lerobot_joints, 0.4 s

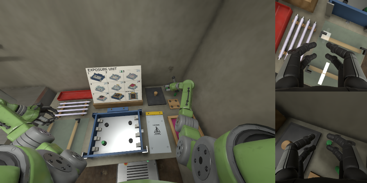R joints 26 17 29 52 59 -83 61, 696 -343 89, 63 29 -72, 40 -92 -1, 30, tips 18 -23 147, 18 23 147, -18 23 147, -18 -24 147. L joints 57 19 66 17 87 -154 37, 413 542 170, 15 -40 -91, -93 -36 0, 25, tips 18 21 146, 18 -20 146, -18 -20 146, -18 20 146. Torso joints 746. Base. Camera 110 -5 767, 63 -5 -78, -8 -100 0
{"right_j1.pos": 25.7, "right_j2.pos": 17.4, "right_j3.pos": 29.1, "right_j4.pos": 51.9, "right_j5.pos": 58.7, "right_j6.pos": -83.3, "right_j7.pos": 61.4, "right_grip.pos": 24, "right_thumb_x.pos": 18.4, "right_thumb_y.pos": -23.2, "right_thumb_z.pos": 146.6, "right_index_x.pos": 18.4, "right_index_y.pos": 23.1, "right_index_z.pos": 146.6, "right_middle_x.pos": -18.4, "right_middle_y.pos": 23.5, "right_middle_z.pos": 146.5, "right_ring_x.pos": -18.4, "right_ring_y.pos": -23.7, "right_ring_z.pos": 146.6, "left_j1.pos": 56.6, "left_j2.pos": 18.8, "left_j3.pos": 65.9, "left_j4.pos": 16.8, "left_j5.pos": 87.4, "left_j6.pos": -153.6, "left_j7.pos": 36.5, "left_grip.pos": 20, "left_thumb_x.pos": 18.4, "left_thumb_y.pos": 20.6, "left_thumb_z.pos": 146.3, "left_index_x.pos": 18.4, "left_index_y.pos": -20.3, "left_index_z.pos": 146.2, "left_middle_x.pos": -18.4, "left_middle_y.pos": -20.3, "left_middle_z.pos": 146.2, "left_ring_x.pos": -18.4, "left_ring_y.pos": 20.3, "left_ring_z.pos": 146.2, "t1.pos": 745.7, "forward.pos": 0.0, "left.pos": 0.0, "turn_left.pos": 0.0}

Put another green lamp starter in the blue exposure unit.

{"right_j1.pos": 26.2, "right_j2.pos": 23.8, "right_j3.pos": 24.4, "right_j4.pos": 46.1, "right_j5.pos": 55.6, "right_j6.pos": -76.9, "right_j7.pos": 58.8, "right_grip.pos": 24, "right_thumb_x.pos": 18.4, "right_thumb_y.pos": -23.2, "right_thumb_z.pos": 146.7, "right_index_x.pos": 18.4, "right_index_y.pos": 23.0, "right_index_z.pos": 146.7, "right_middle_x.pos": -18.4, "right_middle_y.pos": 23.8, "right_middle_z.pos": 146.6, "right_ring_x.pos": -18.4, "right_ring_y.pos": -23.7, "right_ring_z.pos": 146.7, "left_j1.pos": 56.7, "left_j2.pos": 18.8, "left_j3.pos": 66.0, "left_j4.pos": 16.7, "left_j5.pos": 87.4, "left_j6.pos": -153.6, "left_j7.pos": 36.5, "left_grip.pos": 20, "left_thumb_x.pos": 18.4, "left_thumb_y.pos": 20.8, "left_thumb_z.pos": 146.3, "left_index_x.pos": 18.4, "left_index_y.pos": -20.7, "left_index_z.pos": 146.3, "left_middle_x.pos": -18.4, "left_middle_y.pos": -20.7, "left_middle_z.pos": 146.3, "left_ring_x.pos": -18.4, "left_ring_y.pos": 20.7, "left_ring_z.pos": 146.3, "t1.pos": 745.7, "forward.pos": 0.0, "left.pos": 0.0, "turn_left.pos": 0.0}
